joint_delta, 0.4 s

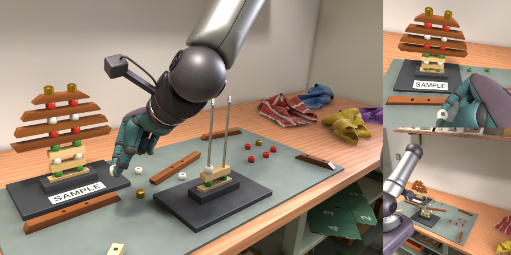R joints -9 57 36 111 52 -48 -10, 501 300 135, 15 40 -90, 93 -36 0, 5, tips 15 32 124, 16 60 125, 7 44 64, -10 41 57, -21 40 52. Torso joints 852. Base. Camera 29 537 394, 71 -62 -33, -64 -77 4

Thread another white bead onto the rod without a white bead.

R680314519635402675476495t501510497i501491497m500500499r500502499l500501499 B500500500
